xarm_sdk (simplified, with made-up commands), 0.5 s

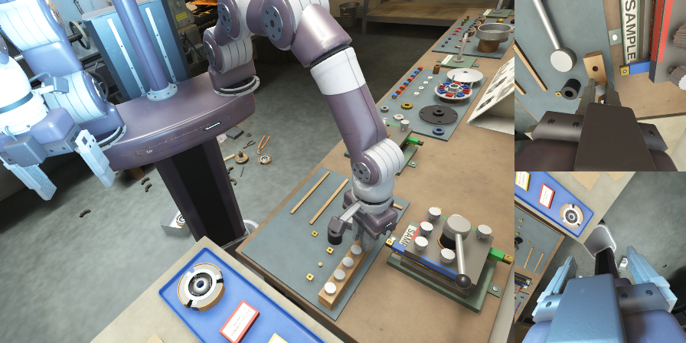R 330 -208 330, 0 0 -100, -34 -94 0, 94. L 534 238 56, -1 0 -100, 100 -2 -1, 21. Base. Camera 790 -48 613, -71 23 -67, 45 88 -16
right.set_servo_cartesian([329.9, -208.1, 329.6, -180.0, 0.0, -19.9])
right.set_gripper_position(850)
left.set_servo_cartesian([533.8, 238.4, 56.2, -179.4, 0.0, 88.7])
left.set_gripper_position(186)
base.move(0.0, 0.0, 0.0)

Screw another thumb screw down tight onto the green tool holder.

right.set_servo_cartesian([330.0, -208.2, 329.5, -180.0, 0.1, -19.9])
left.set_servo_cartesian([528.4, 245.3, 111.6, -179.5, 0.0, 91.7])
left.set_gripper_position(0)
base.move(0.1, 0.0, 0.0)
